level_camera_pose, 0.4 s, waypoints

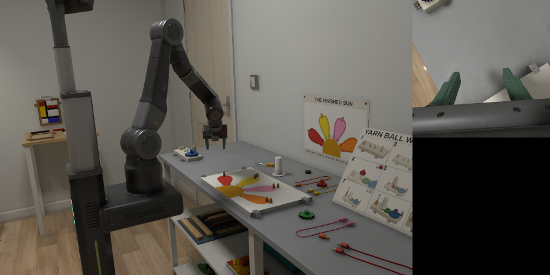R 21 410 1619, 0 85 52, 100 3 -5, 66. Base. Camera 551, -1 22 98, 100 6 0
R505603655500585552600503495066 B500500500

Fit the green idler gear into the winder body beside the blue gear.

R521602620515586548596500471066
